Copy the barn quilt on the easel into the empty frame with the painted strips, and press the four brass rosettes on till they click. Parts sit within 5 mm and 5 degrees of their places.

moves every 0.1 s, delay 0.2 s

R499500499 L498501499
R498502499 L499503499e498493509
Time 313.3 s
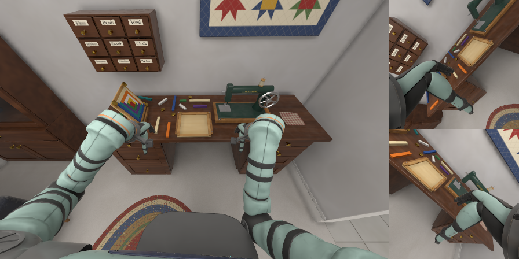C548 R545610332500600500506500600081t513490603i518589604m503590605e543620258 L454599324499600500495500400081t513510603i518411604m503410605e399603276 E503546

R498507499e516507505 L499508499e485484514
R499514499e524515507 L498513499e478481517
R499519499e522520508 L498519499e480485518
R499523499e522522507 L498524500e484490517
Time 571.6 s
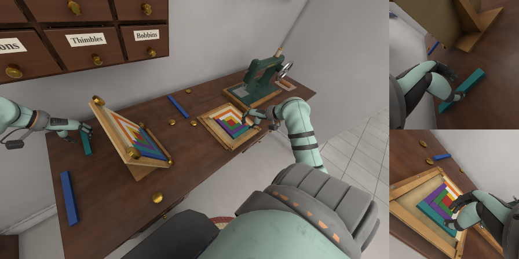C551 R579609351500600500441500580025t512521604i520558605m505558605e611597267 L405618320500600500417500444032t512483604i520439606m505438606e399569236 E463541

L501499497500500500500
hold
L502502497
L502506498
L501509497
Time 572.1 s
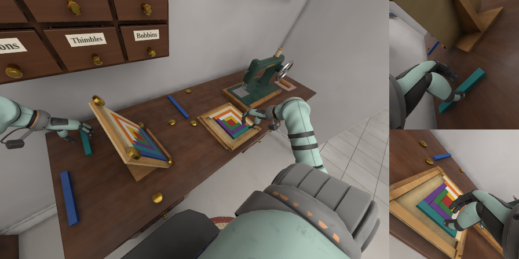C551 R579609351500600500441500580025t512521604i520558605m505558605e611597267 L405618321500600500417500444032t512483604i520439606m505438606e399569236 E463541

L502510496
L502508496
L502505496t500497500i500503500m500504500
Lt500495500i500506500m500506500
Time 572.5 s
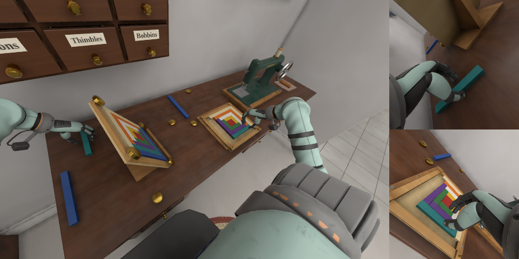C551 R579609351500600500441500580025t512521604i520558605m505558605e611597267 L405622321500600500417500444032t512483604i520439606m505438606e401571237 E463541

hold
L501499496t500496500i500506500m500506500
Lt500496500i500506500m500506500
hold
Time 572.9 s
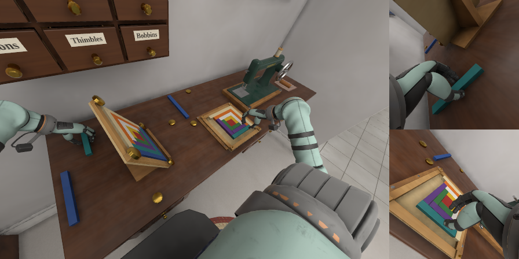C551 R579609351500600500441500580025t512521604i520558605m505558605e611597267 L405624321500600500417500444023t512479604i520443606m505443606e401571237 E463541

Lt500499500
Lt501495499i500503499m500503499
Lt501488497i499505498m500505497
Lt502483495i499507497m500507496
L501497495
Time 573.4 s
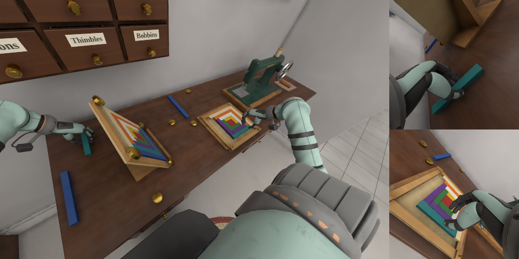C551 R579609351500600500441500580025t512521604i520558605m505558605e611597267 L405624321500600500417500444017t512477605i520448606m505448606e402571238 E463541

L501491495t501484495i499509497m500508497
L501484494
L500475488501499500500
L500468481501498499500
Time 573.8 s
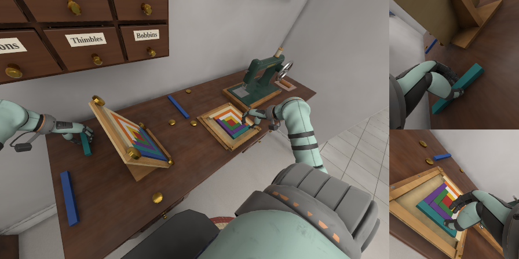C551 R579609351500600500441500580025t512521604i520558605m505558605e611597267 L405623321500600500417500444015t513476604i520448605m505448605e401571237 E463541

L503471473502496498500
L507475466504495496500
L512474465504495495500
L518469468504496495500
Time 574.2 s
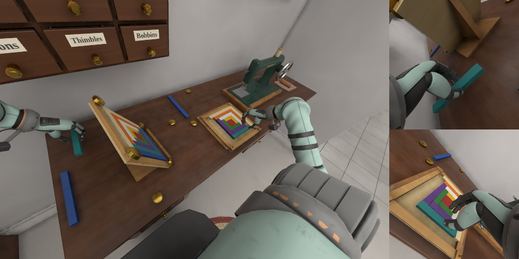C551 R579609351500600500441500580025t512521604i520558605m505558605e611597267 L406611314501600502419502441015t512476604i520449605m506448605e392568227 E463541

L524463472503497496500
L527459476501498498500
L529456481
L530455485498500500500t502484495
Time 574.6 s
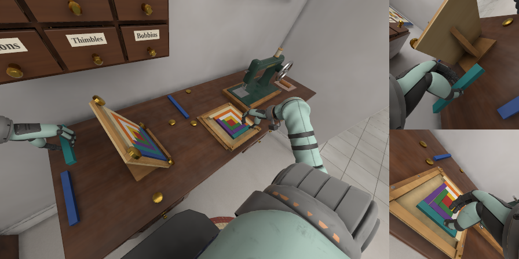C551 R579609351500600500441500580025t512521604i520558605m505558605e612597268 L414597301506599508423510437015t512476604i520449605m506448605e385566211 E463541

L531454490497501501500
L533454494497503502500
L533455497496504503500
L531457498496503503500
